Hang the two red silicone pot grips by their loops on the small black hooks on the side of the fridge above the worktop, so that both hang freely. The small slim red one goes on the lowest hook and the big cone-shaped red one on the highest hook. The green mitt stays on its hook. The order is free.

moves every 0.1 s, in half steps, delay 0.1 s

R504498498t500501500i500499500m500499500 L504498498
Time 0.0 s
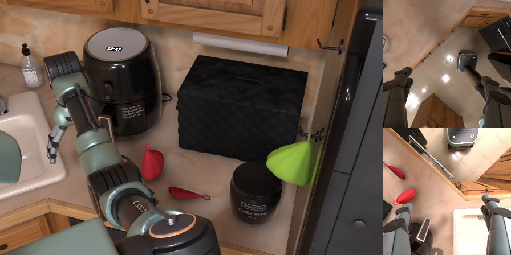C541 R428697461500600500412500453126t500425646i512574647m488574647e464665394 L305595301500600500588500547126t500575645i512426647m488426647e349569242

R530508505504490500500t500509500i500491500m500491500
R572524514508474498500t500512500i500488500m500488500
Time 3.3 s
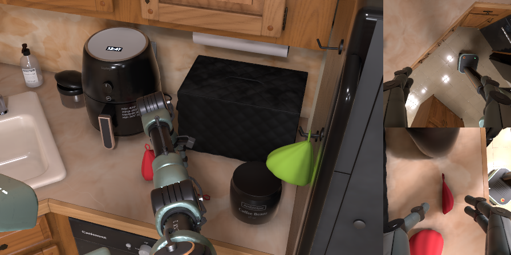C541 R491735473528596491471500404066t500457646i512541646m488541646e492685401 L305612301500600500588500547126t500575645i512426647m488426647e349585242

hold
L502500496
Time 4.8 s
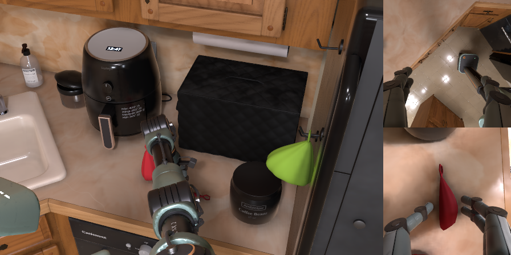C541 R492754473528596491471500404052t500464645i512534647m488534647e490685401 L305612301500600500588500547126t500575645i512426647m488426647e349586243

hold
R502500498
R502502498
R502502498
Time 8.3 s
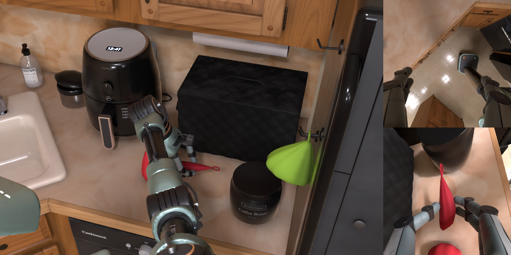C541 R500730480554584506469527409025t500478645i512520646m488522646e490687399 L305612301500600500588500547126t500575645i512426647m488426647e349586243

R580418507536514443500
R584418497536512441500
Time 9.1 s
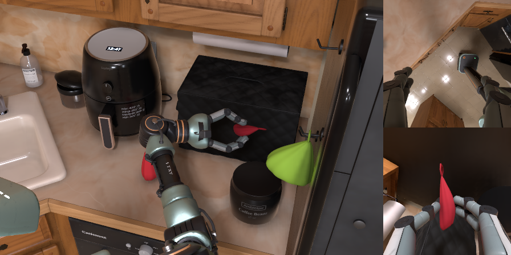C541 R534693473598508517504581441024t500479645i512520646m488521646e499701389 L305612301500600500588500547126t500575645i512426647m488426647e349586243

R566422438528512437500
R564426436526514439500
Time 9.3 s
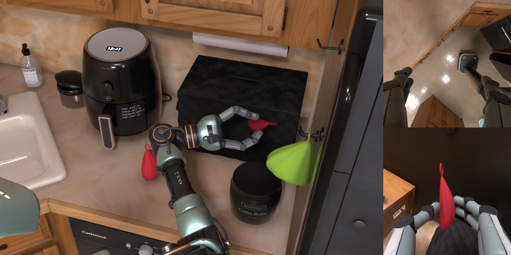C541 R541683467598483513521584450024t500479645i512520646m488521646e506704385 L305612301500600500588500547126t500575645i512426647m488426647e349586243

R562430438524514441500
R554440448520512449500
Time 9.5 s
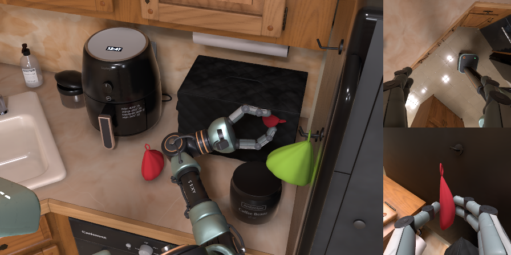C541 R547675460592462505537582456024t500479645i512520646m488521646e515705382 L305612301500600500588500547126t500575645i512426647m488426647e349585243

R545456460515508461500
R527474475507506478500
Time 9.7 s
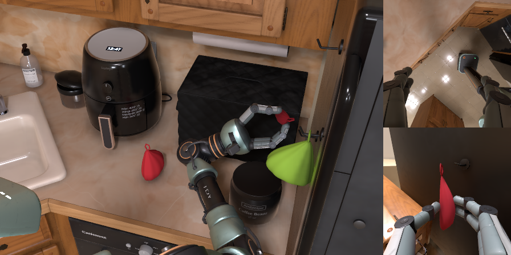C541 R552669455584446499549577460024t500479645i512520646m488521646e523704379 L306611301500600500588500547126t500575645i512426647m488426647e349585243

hold
hold
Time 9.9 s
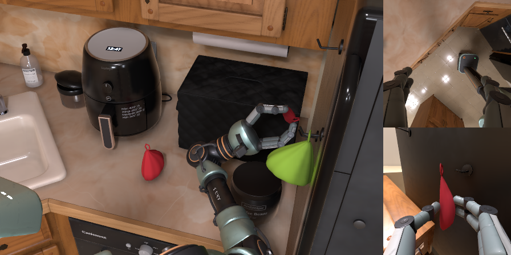C541 R555667453580441497553575461024t500479645i512520646m488521646e528703378 L306611301500600500588500547126t500575645i512426647m488426647e349585243

hold
hold
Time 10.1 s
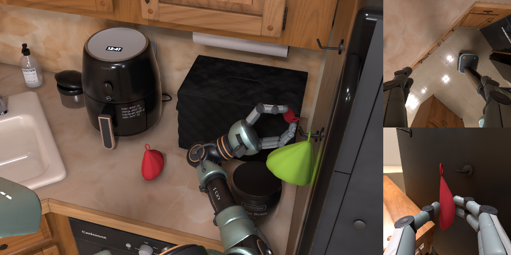C541 R554667453580441497553575460024t500479645i512520646m488521646e528703378 L305612301500600500588500547126t500575645i512426647m488426647e349585243

R504504496
R506508496
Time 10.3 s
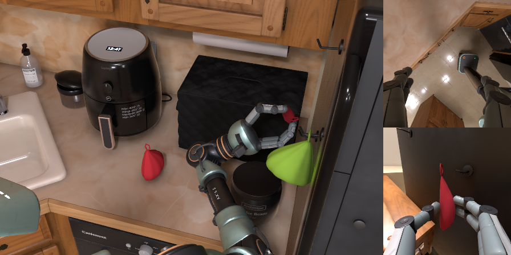C541 R554667453581441497553575460024t500479645i512520646m488521646e528703378 L305612301500600500588500547126t500575645i512426647m488426647e349585243

R506510494
R504508494
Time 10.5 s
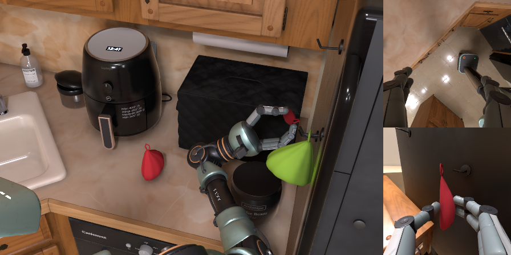C541 R555668453581441497553575460024t500479645i512520646m488521646e528703378 L306612301500600500588500547126t500575645i512426647m488426647e349585243

R502508496
R502508496
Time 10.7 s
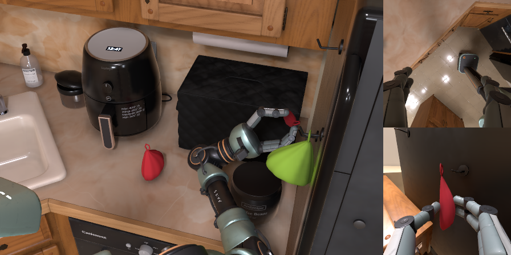C541 R555669452581441497553575460024t500479645i512520646m488521646e528703377 L306612301500600500588500547126t500575645i512426647m488426647e349585243

R502508494
R504508494
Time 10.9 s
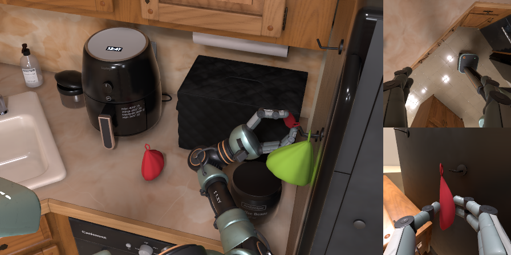C541 R555670452581441497553575460024t500479645i512520646m488521646e528703377 L305612301500600500588500547126t500575645i512426647m488426647e349585243

R504508496
R504508496
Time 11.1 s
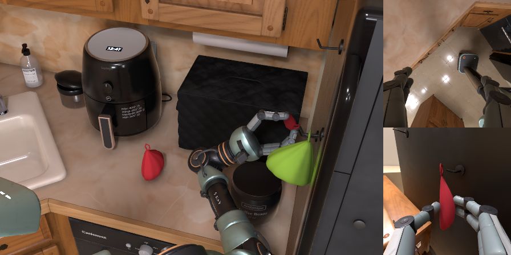C541 R556671452581441497553575460024t500479645i512520646m488521646e528704377 L305612301500600500588500547126t500575645i512426647m488426647e349585243

R506508496
R506508496
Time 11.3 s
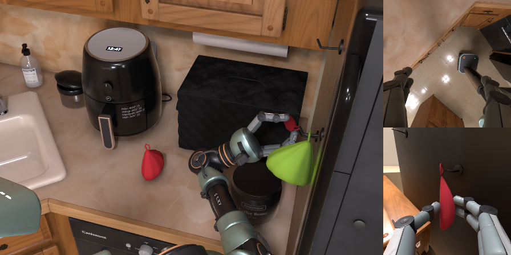C541 R556672452581441497553575460024t500479645i512520646m488521646e528704377 L305612301500600500588500547126t500575645i512426647m488426647e349585243

R506508496
R506508496
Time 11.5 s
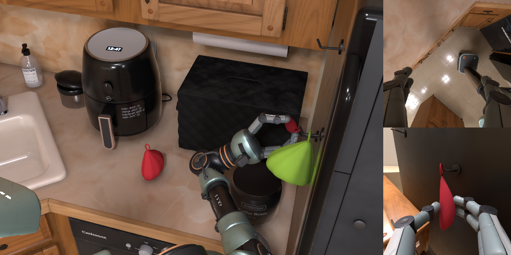C541 R556673451581441497553575460024t500479645i512520646m488521646e528704376 L305612301500600500588500547126t500575645i512426647m488426647e349585243

R506508496
R508508496
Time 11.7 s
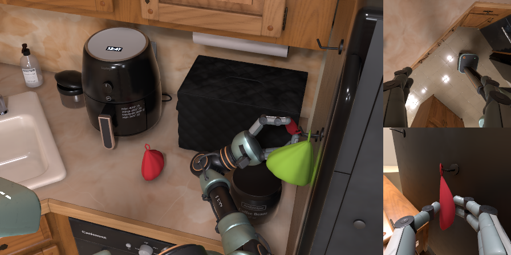C541 R557674451581441497553575460024t500479645i512520646m488521646e529704376 L305612301500600500588500547126t500575645i512426647m488426647e349585243

R508506496
R508506498
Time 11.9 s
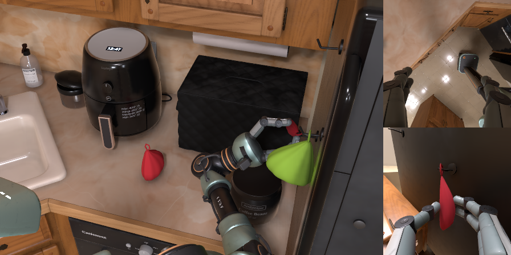C541 R558676451581441497553575460024t500479645i512520646m488521646e529704376 L305612301500600500588500547126t500575645i512426647m488426647e349585243

R508506498
R508506498
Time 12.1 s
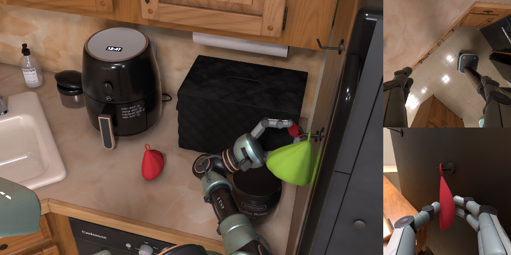C541 R558676451581441497553575460024t500479645i512520646m488521646e529704376 L305612301500600500588500547126t500575645i512426647m488426647e349585243

hold
hold
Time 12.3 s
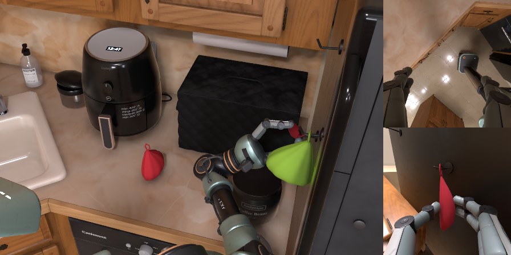C541 R559677451581441497553575460024t500479645i512519646m488521646e529704376 L305612301500600500588500547126t500575645i512426647m488426647e349585243

hold
Rt500504498i500497499m500497499
Rt500499500i500499500m500499500
Rt500498500i500502500m500502500
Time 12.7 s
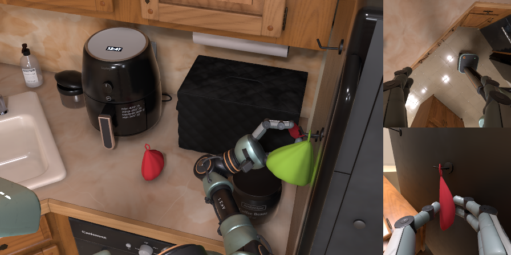C541 R559677451581441497553575460024t500479645i512519646m488521646e529704376 L305612301500600500588500547126t500575645i512426647m488426647e349585243

Rt500498500i500503500m500503500
Rt500497500i500504500m500505500
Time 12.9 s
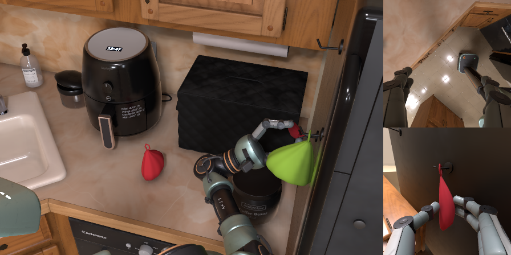C541 R559677451581441497553575460027t500477646i512520647m488522646e529704376 L305612301500600500588500547126t500575645i512426647m488426647e349585243

Rt500492500i500509500m500508500
Rt500488500i500513500m500512500
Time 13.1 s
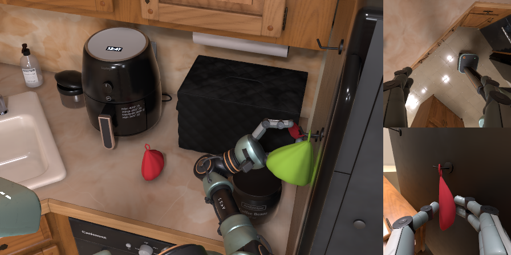C541 R559677451581441497553575460030t500476645i512522647m488524646e529704376 L305612301500600500588500547126t500575645i512426647m488426647e349585243

Rm500509500
Ri500507500
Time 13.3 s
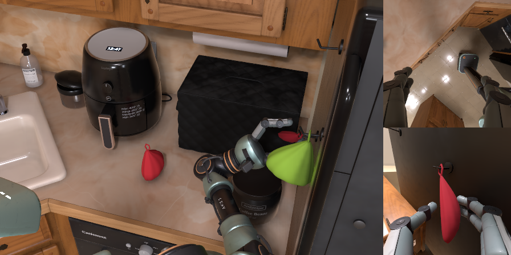C541 R559677451581441497553575460042t500470646i512528647m488530647e529704376 L305612301500600500588500547126t500575645i512426647m488426647e349585243

hold
hold
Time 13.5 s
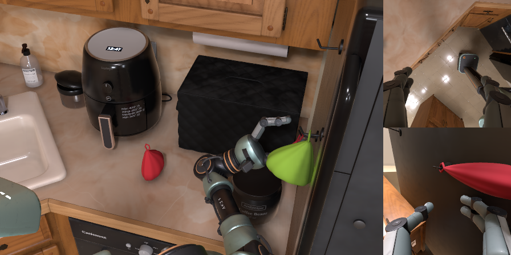C541 R559677451581441497553575460052t500465645i512534647m488534646e529704376 L305612301500600500588500547126t500575645i512426647m488426647e349585243

hold
R494508504
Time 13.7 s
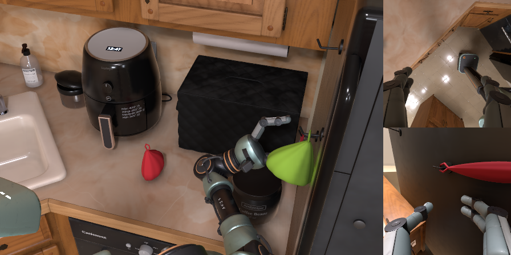C541 R559677451581441497553575460053t500464645i512535647m488535646e529704376 L305612301500600500588500547126t500575645i512426647m488426647e349585243

R484524515
R471544525
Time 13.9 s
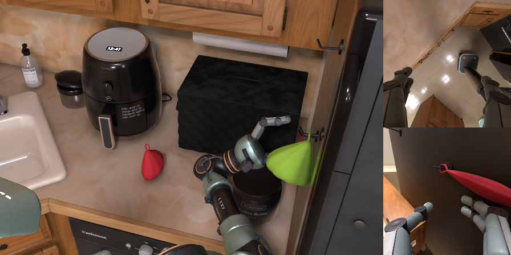C541 R559678451581441497553575460054t500464645i512535647m488535646e528704376 L306612301500600500588500547126t500575645i512426647m488426647e349585243

R459560535
R461556533
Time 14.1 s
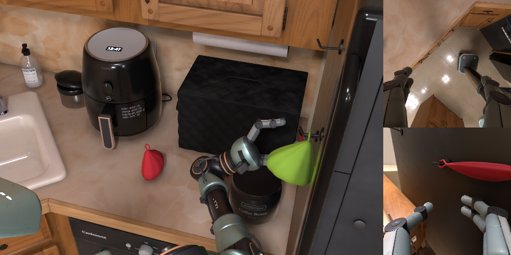C541 R556682454581441496553575460054t500464645i512535647m488535646e522705379 L306611301500600500588500547126t500575645i512426647m488426647e349585243

R477530517
hold
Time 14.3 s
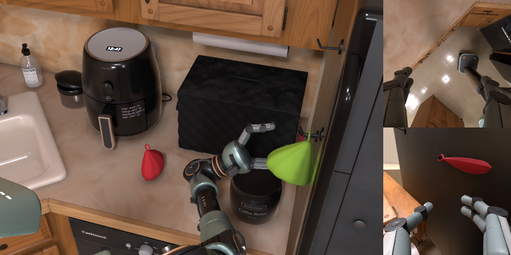C541 R551689458580441496553575460054t500464645i512535647m488535646e513704384 L305612301500600500588500547126t500575645i512426647m488426647e349585243

hold
hold
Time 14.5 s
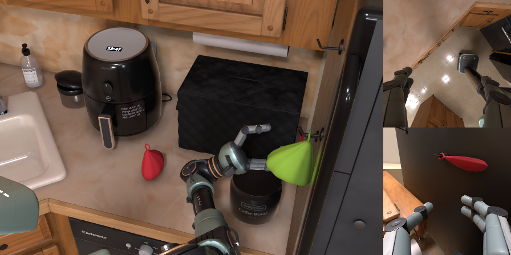C541 R550690459580441497553575460054t500464645i512535647m488535646e512704384 L305612301500600499588500547126t500575645i512426647m488426647e349585243

hold
hold
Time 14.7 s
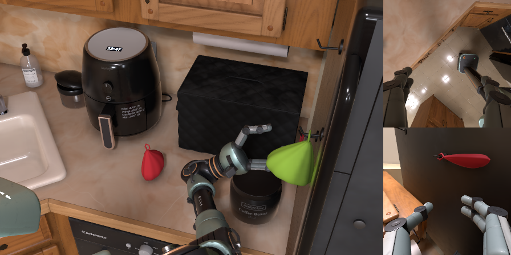C541 R550690458581441496553575460054t500464645i512535647m488535646e512704384 L306611301500600500588500547126t500575645i512426647m488426647e349586243

hold
hold
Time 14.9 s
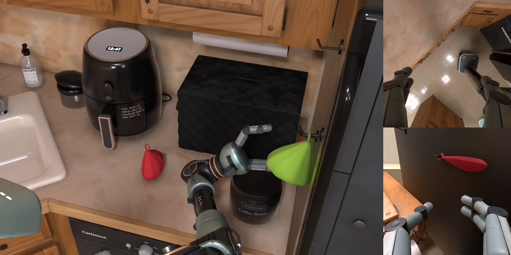C541 R550690459581441497553575460054t500464645i512535647m488535646e512704384 L306612301500600500588500547126t500575645i512426647m488426647e349585243

hold
hold
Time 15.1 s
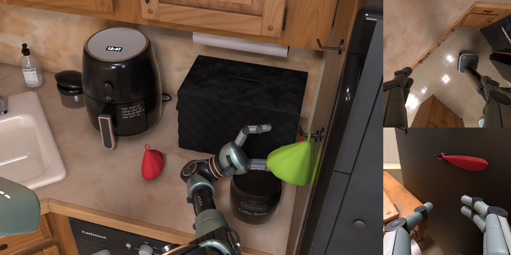C541 R550690459581441497553575460054t500464645i512535647m488535646e512704384 L305612301500600500588500547126t500575645i512426647m488426647e349585243

hold
hold
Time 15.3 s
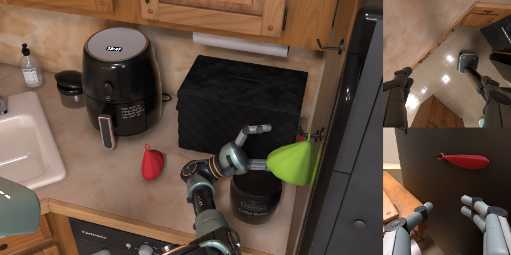C541 R550690459581441497553575460054t500464645i512535647m488535646e512704384 L305612301500600500588500547126t500575645i512426647m488426647e349585243

hold
R494498500518488505500t500498500i500502500m500502500
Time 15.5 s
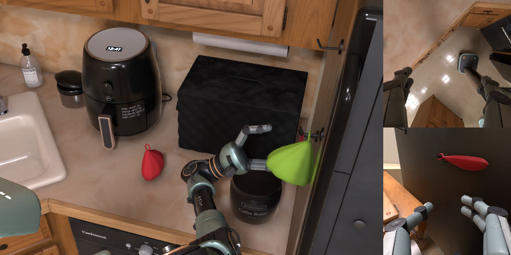C541 R550690459581441497553575460054t500464645i512535647m488535646e512704384 L305612301500600500588500547126t500575645i512426647m488426647e349585243

R486498502534476511500t500490500i500510500m500510500
R480498503544470513500t500482500i500518500m500518500
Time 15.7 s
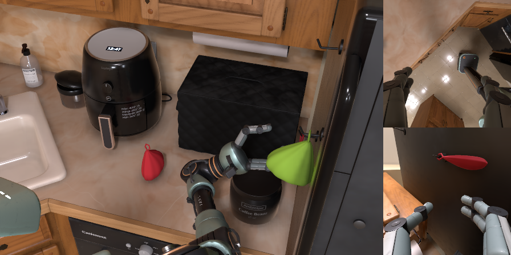C541 R550690459582442496553577466054t500464645i512535647m488535646e512704384 L305612301500600500588500547126t500575645i512426647m488426647e349585243

R476498503551468514500t500482500i500518500m500518500
R474500505555464516500
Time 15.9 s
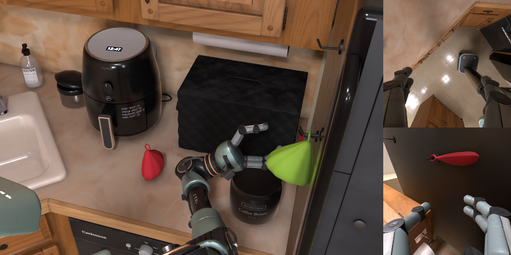C541 R548690459585447497552584485070t500455646i512543647m488543647e510704384 L305612301500600500588500547126t500575645i512426647m488426647e349585243

R470500507561460518500
R468502507567460520500
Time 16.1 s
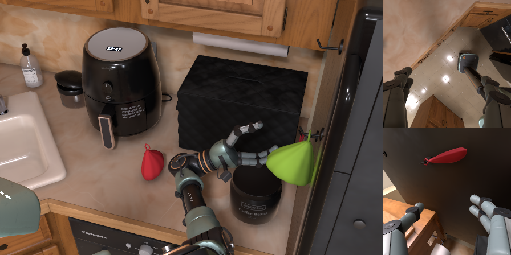C541 R545690460588452498548588509090t500445646i512553647m488553647e508704384 L305612301500600500588500547126t500575645i512426647m488426647e349585243

R466502509573458522500
R464502511573458522500m500501500
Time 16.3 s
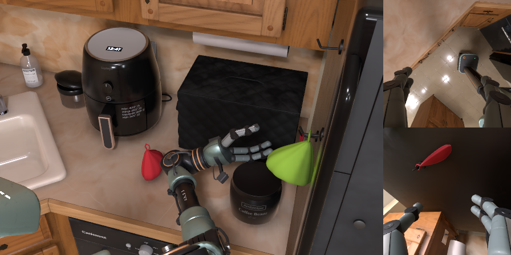C541 R541691461591459500538585536093t500444646i512555647m488555647e506705384 L305612301500600500588500547126t500575645i512426647m488426647e349585243

R462504511573460524500
R462504511573460526500
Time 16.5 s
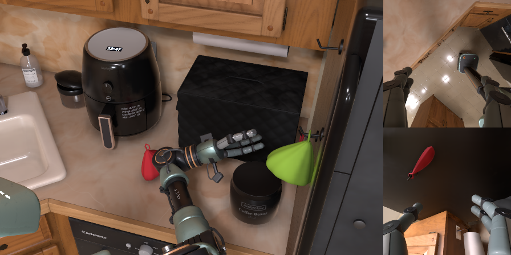C541 R538691463594466505524574563094t500444646i512555647m488555647e504706383 L305612301500600500588500547126t500575645i512426647m488426647e349585243

R462504511573462528500
R460504513575464530500
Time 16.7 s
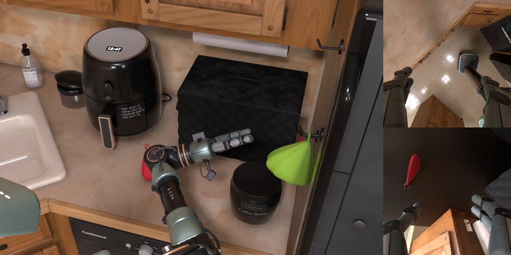C541 R533692464596473510507556583094t500444646i512555647m488555647e502707382 L305612301500600500588500547126t500575645i512426647m488426647e349585243

R458504513573466532500
R458504513573466534500
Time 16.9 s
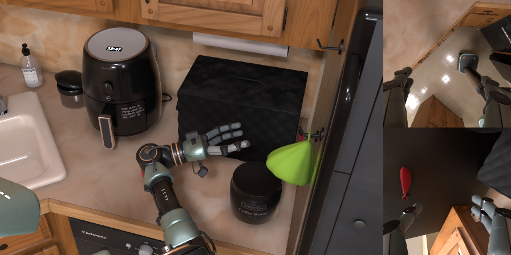C541 R529693466596480517490530595094t500444646i512555647m488555647e499708381 L305612301500600500588500547126t500575645i512426647m488426647e349585243

R458504513573468538500
R458502513571470538500
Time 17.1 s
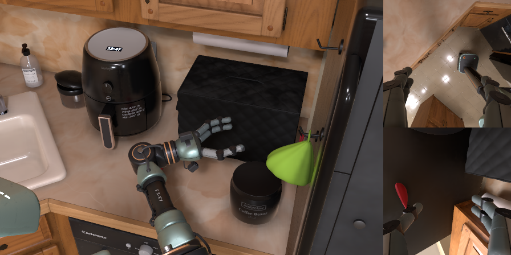C541 R524694468596486524475502597094t500444646i512555647m488555647e497709380 L305612301500600500588500547126t500575645i512426647m488426647e349585243

R456502513569470540500
R454502512569472542500
